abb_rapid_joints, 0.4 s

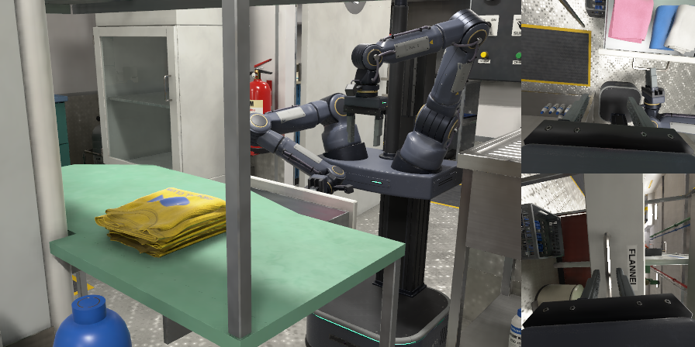R joints 19 91 31 120 -17 -95 -150, 491 -1 759, 96 22 -15, 14 3 99, 30. L joints 8 24 30 91 -31 78 30, 458 169 980, 0 0 -100, -1 -100 0, 71. Torso joints 435. Base. Camera 1727 923 1267, -72 -64 -26, -67 75 0
T_ROB_R: MoveAbsJ [18.8,90.8,31.3,120.1,-16.9,-94.7,-149.6], vmax, fine, tool0;
T_ROB_R: g_MoveTo 29.5;
T_ROB_L: MoveAbsJ [7.5,23.6,30.0,91.5,-30.7,77.7,30.0], vmax, fine, tool0;
T_ROB_L: g_MoveTo 70.8;
Set_torso [435.0];
Set_base [0.0,0.0,0.0];

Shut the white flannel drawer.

T_ROB_R: MoveAbsJ [19.2,91.2,31.9,118.5,-17.3,-93.0,-150.0], vmax, fine, tool0;
T_ROB_L: MoveAbsJ [7.5,23.6,30.0,91.6,-30.8,77.6,30.0], vmax, fine, tool0;
Set_base [0.1,0.0,0.0];
